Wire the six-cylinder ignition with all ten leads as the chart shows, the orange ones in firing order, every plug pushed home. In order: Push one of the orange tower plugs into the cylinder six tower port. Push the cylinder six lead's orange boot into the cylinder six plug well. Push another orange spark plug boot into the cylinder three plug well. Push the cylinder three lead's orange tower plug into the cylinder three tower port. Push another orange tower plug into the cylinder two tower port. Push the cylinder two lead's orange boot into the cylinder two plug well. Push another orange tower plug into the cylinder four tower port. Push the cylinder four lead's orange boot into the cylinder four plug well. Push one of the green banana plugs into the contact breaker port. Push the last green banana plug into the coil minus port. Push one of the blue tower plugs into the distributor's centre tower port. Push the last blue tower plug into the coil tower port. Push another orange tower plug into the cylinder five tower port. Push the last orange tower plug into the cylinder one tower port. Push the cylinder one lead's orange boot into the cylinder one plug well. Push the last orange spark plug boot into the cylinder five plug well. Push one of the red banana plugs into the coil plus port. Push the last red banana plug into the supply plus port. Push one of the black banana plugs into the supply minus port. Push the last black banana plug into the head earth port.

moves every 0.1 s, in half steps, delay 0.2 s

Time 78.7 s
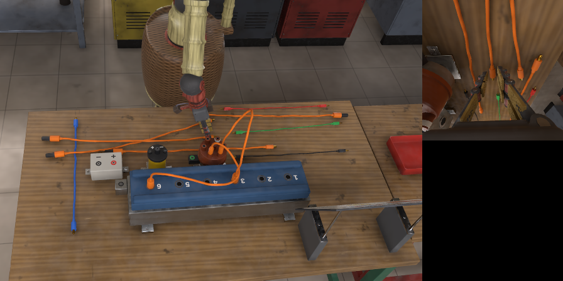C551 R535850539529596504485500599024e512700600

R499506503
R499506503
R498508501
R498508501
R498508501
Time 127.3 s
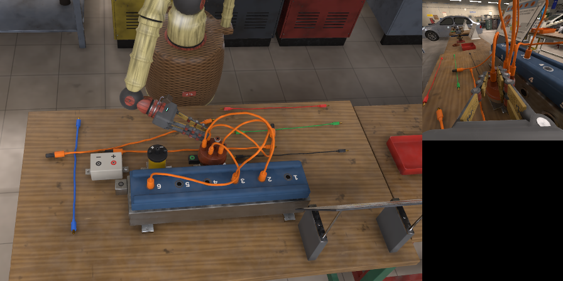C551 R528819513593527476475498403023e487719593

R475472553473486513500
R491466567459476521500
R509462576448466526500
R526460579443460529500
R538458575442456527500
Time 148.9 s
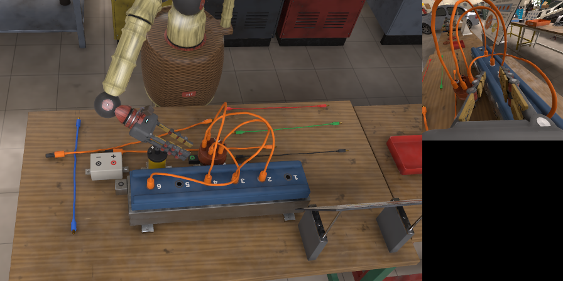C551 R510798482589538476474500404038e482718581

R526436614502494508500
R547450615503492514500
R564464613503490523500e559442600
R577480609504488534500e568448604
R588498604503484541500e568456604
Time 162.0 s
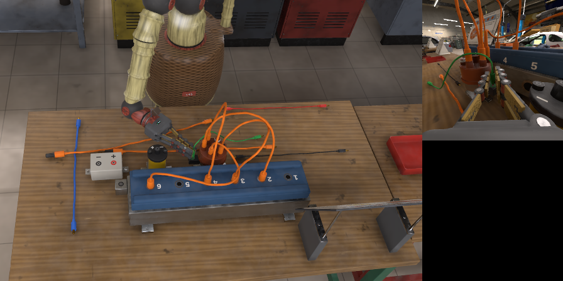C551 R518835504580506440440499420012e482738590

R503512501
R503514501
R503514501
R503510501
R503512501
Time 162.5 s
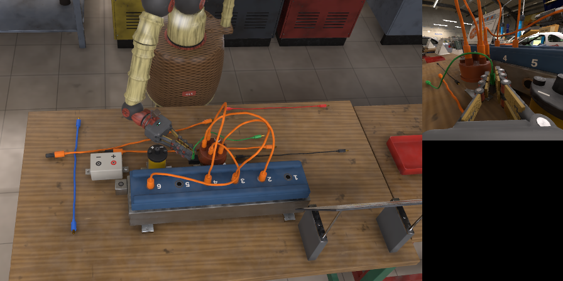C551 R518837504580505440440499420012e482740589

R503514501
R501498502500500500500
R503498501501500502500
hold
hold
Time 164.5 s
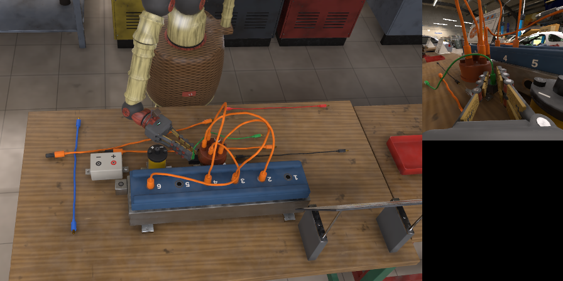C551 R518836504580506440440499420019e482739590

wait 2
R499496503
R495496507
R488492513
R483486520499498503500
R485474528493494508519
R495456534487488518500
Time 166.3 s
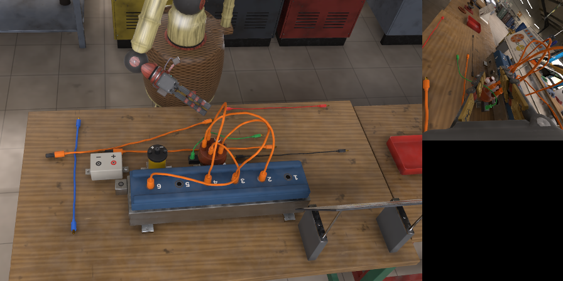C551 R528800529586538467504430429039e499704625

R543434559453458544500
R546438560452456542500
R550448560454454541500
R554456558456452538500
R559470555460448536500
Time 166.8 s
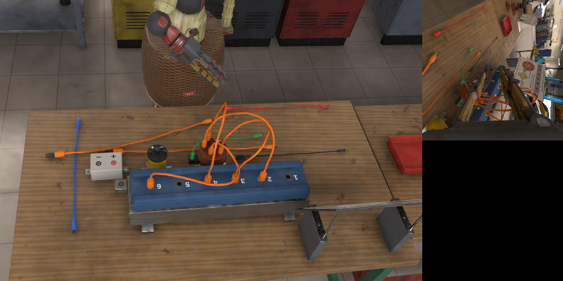C551 R539782545576560475555420476039e511696655

R564486551463444534500
R568510542469440531500
R569534530475438530500
R567558513480436530500
R563576500482434531500
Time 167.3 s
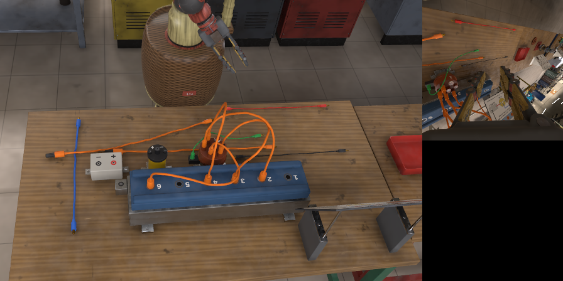C551 R556777560563576484575445536039e509697671

R556590487484434530500
R550598479483434529500
R545604473483434529500
R538606469480434528500
R534608465479432526500
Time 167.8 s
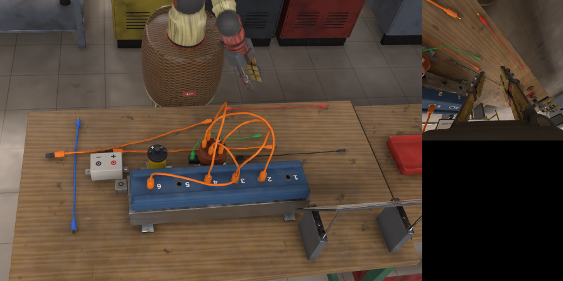C551 R571797559544590501553472580039e511697648

R532610461480434523500
R528608461483440520500
R521602467486448516500
R512586476488462511500
R506568486492478506500
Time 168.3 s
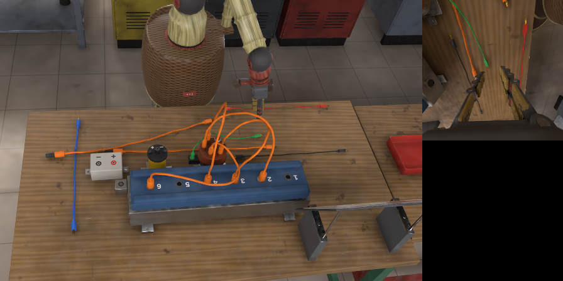C551 R582827549517598506497494600039e527707622

R502546495495490503500
R499528498
R497514499
R496504502499500498500
hold
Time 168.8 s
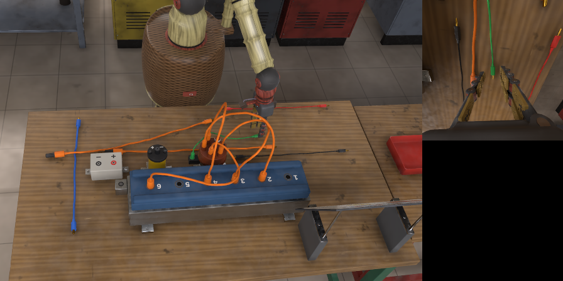C551 R586847544508600503472499596039e534715613

hold
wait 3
R496498500
R494498501
hold
hold
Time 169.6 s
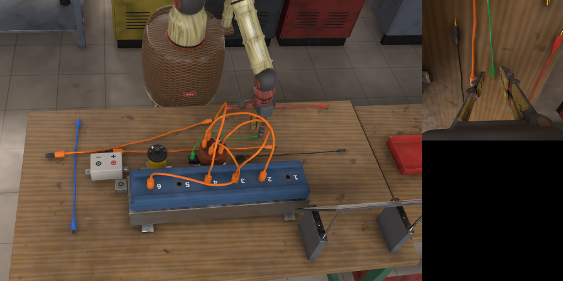C551 R585848544508600503472500596039e534715613

hold
R498498501500500500482
R496502502
R494506501
R492508502
R492506502498500501500
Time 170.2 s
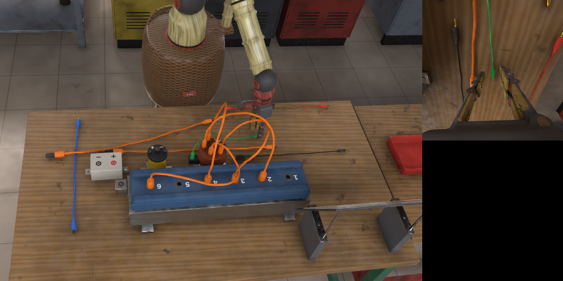C551 R585849544508600503472500596038e534715613

R492506502
R494506501
R496508502500502500500
R498506501
R498506501
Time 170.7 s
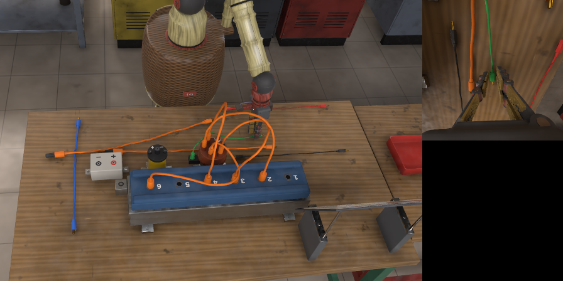C551 R583851544508600502472500596021e534716612

R496508502
R496508502
R498508501
R498508501
R498496501
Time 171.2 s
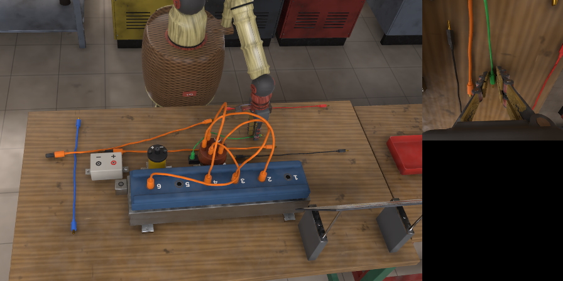C551 R583855544508600502473500596021e535718611

hold
hold
hold
hold
hold
R499498503
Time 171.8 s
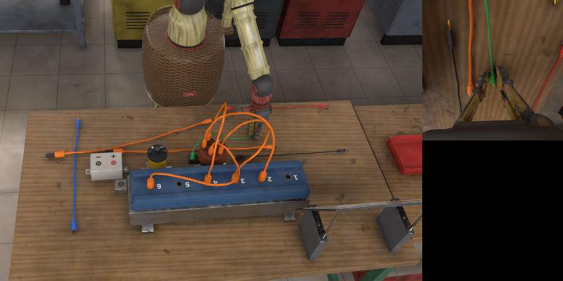C551 R583855544508600502473500596020e535718611

R499498503500500500480
hold
hold
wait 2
R498498501
hold
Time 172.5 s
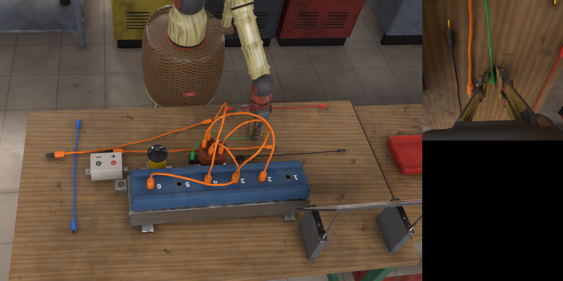C551 R583855544507600502473500596019e535718611

hold
hold
hold
hold
hold
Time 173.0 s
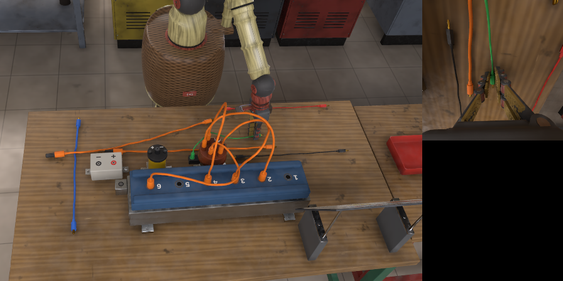C551 R583855544508600502473500596012e535718611

R496490502
R496480502
R494464501498498501500
R487450500496496506500
R470438495489494514500
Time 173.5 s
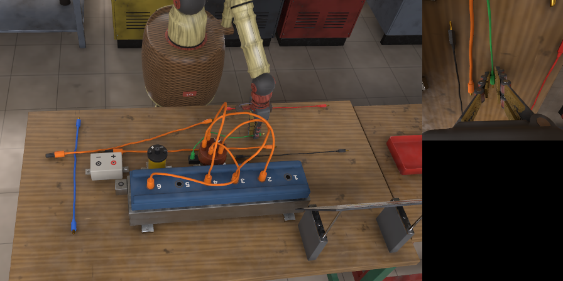C551 R583852544508600502472500596012e534717611

R453432492485492523500
R432432489480490535500
R412436486472486543500e488480542
R397444487470484547500e482490545
R390448486469484549500e483490538
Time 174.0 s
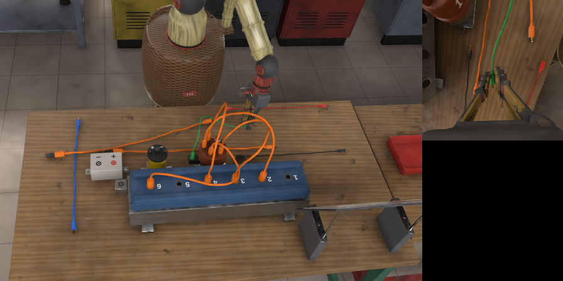C551 R571836542488598488464507593012e530708620

R386454483467484550500e486492530
R385460482467484550500
R385466477467484550500
R387466472467484550500
R390468464467484550500
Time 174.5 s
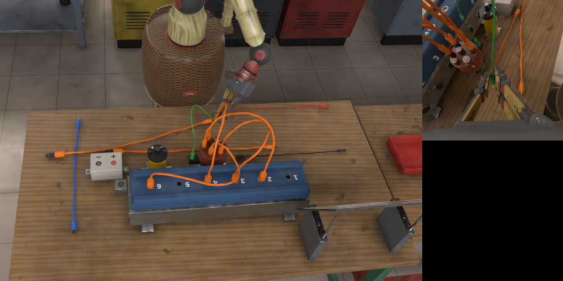C551 R544825537456580459447514584012e524705632

R394470455467484550500
R403472441467482550500
R414472431466482548500
R431478425468484543500
R444486425474486538500
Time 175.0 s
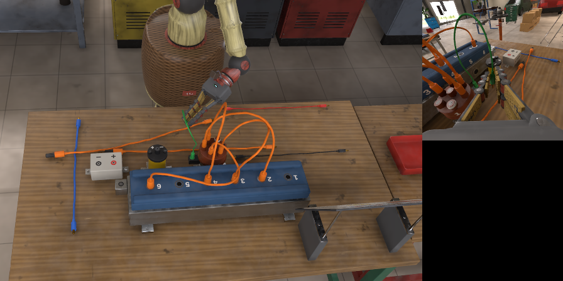C551 R514816523437534430428507569012e521713632

R456498435481490530500
R466506450488492520500
R474510466491494509500
R480512479
R487512487
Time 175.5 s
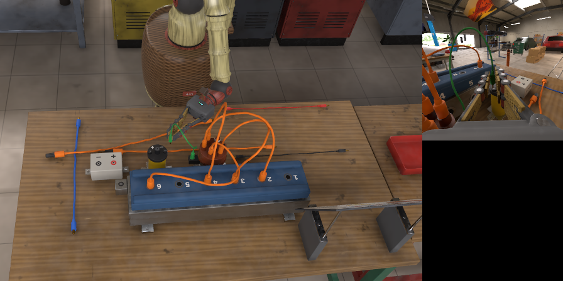C551 R502815504440503420420499560012e524723613

R489510492
hold
hold
hold
hold
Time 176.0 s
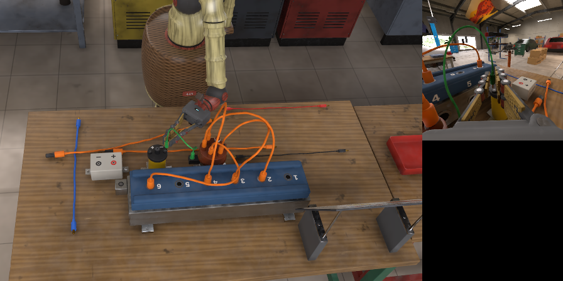C551 R499817501440502420420499560012e523726609

Re522470433
hold
hold
hold
hold
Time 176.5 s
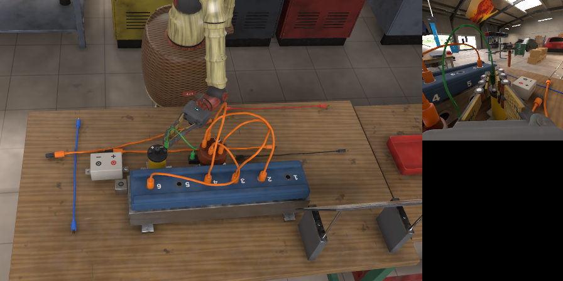C551 R499818501440503420420499560012e524725607

hold
R497498504503500501500
R496500504504500500500
R496498504504500500500
R495500503504500498500
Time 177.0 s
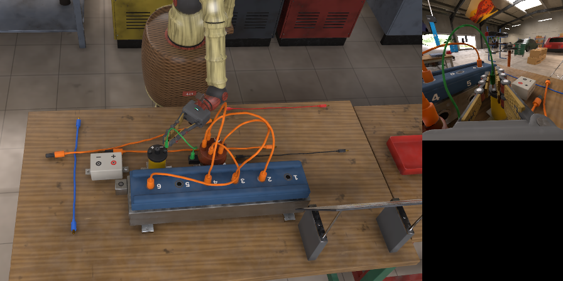C551 R499818502440503420420498560012e524725607

R496502500
R495504498
R495504498
R496504500
R498504501
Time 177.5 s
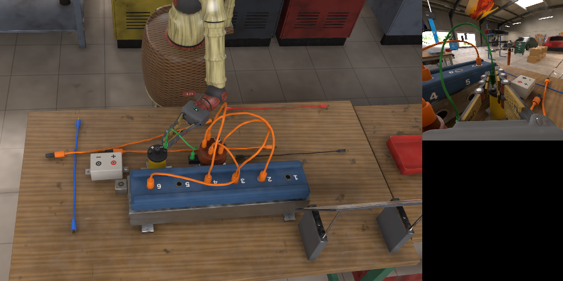C551 R498819501440505420420497560012e524724607

R499506503
R499508503
R499512503
R499514503
R499512503502500499500
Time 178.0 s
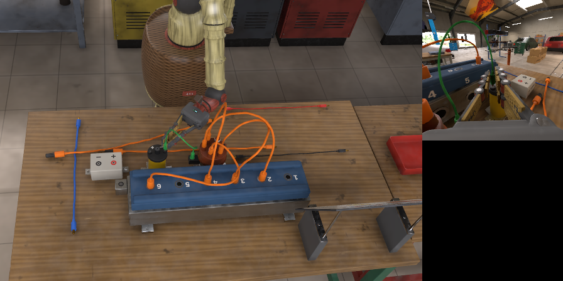C551 R498820501440505420420498560012e524726606

R499510503
R498512501
R498514501
R499516503
R499516503
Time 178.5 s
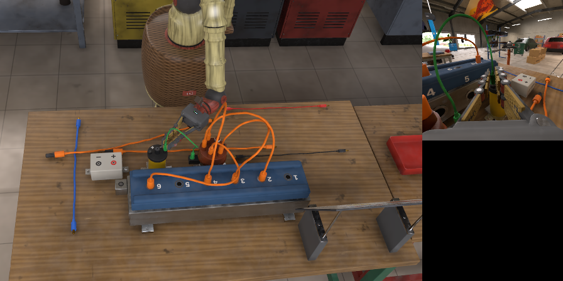C551 R498822501440504420420497560012e524728604

R499512503
R499514503
R499516503
R499518503
R499520503
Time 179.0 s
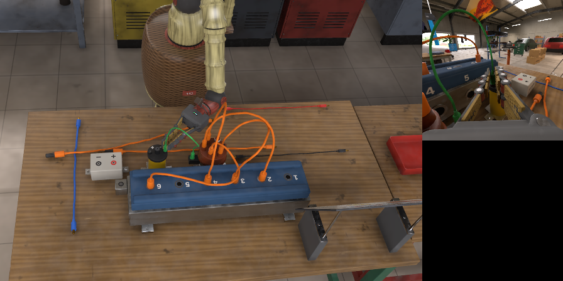C551 R498823501440503420420497560012e525729603

R498498501504500498500
hold
hold
hold
R499498503499498498500
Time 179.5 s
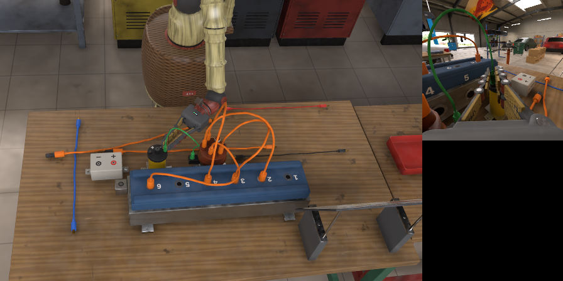C551 R498823501439504421421497561012e525728604

hold
R500498504502498499500
hold
R500496504
hold
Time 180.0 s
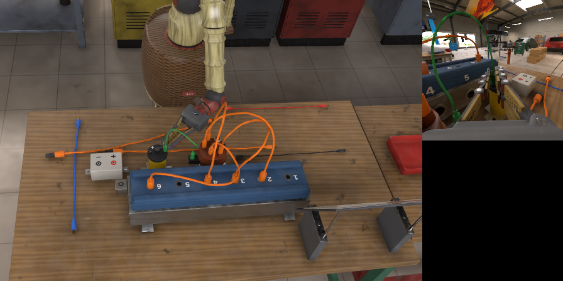C551 R498823501440504420420497560012e524728604

Re508486480
hold
hold
hold
R499496503
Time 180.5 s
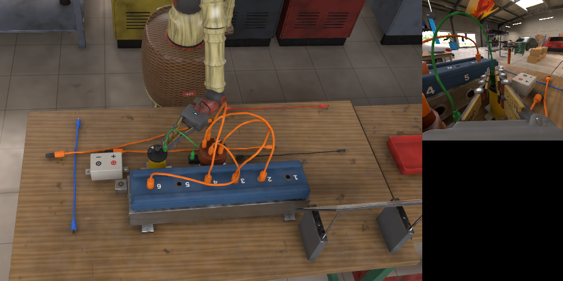C551 R498823501440505420420497560012e525727603

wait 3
R499496503500500500510
R499496503500500500507
R500496504
hold
hold
R499496503
hold
Re504494487
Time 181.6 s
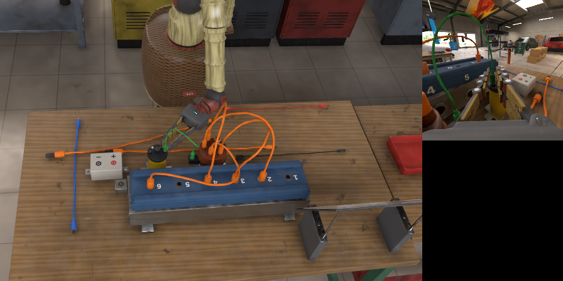C551 R499823502440505420420497560019e525727603

hold
hold
R498498505
R503496510
R508494516501502497500
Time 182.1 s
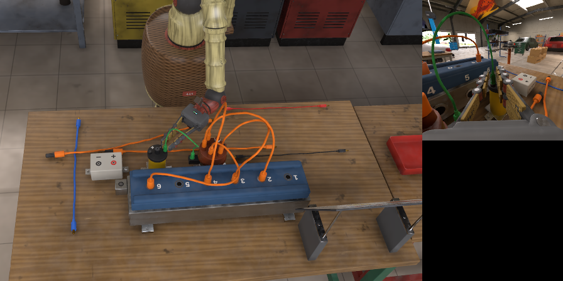C551 R499823501440505420420497560019e525726603

R513488525500502496500
R509476531496504493523
R499458538495512485500
R484436535493520472500
R461414524489526461500
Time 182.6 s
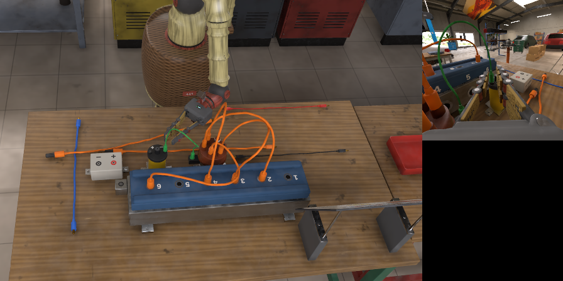C551 R501821506439506421421500561019e526723606

R441400512487532453500
R426394495486536449500
R418394479485536447500
R413404465486536446500
R409416456487536448500
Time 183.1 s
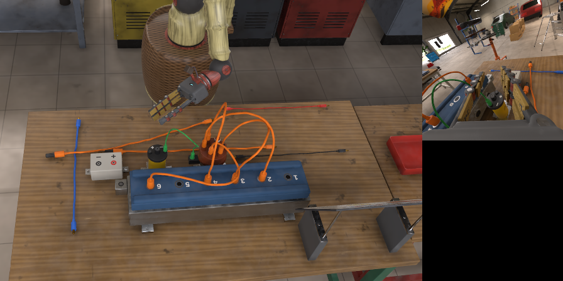C551 R490799511427524436444532576042e519704622

R404432443486536449500
R401454433486536449500
R401478424486534449500
R405502418484534450500
R412526414484534450500
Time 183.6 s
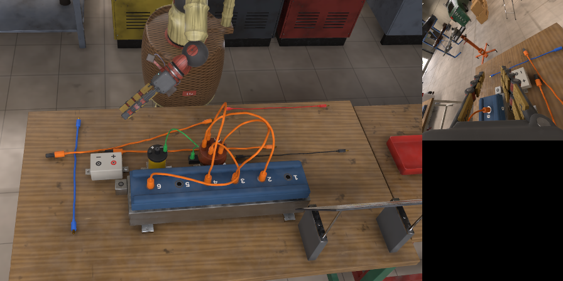C551 R463779495430557458500559581042e511693620

R421548414484534450500
R429564417484532450500
R437576420484532450500
R445586422484532450500
R453592425484532450500
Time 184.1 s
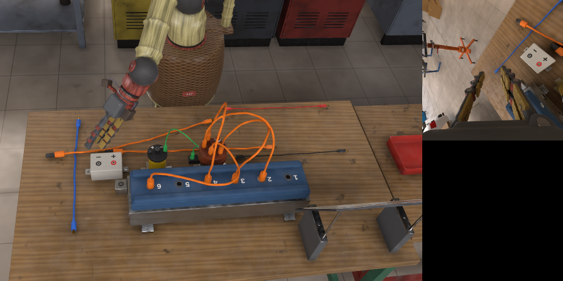C551 R441792471452582468553555564042e498699593

R460596429485532452500
R464598433485532452500
R468600436483532453500
R472600440484530454500
R479600450486526460500
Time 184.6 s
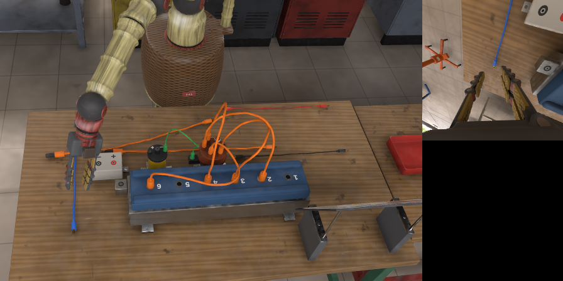C551 R430815451481593468587531538042e478721569

R485594461488520468500
R492578475492514479500
R498558487494508487500
R504536498
R504520504
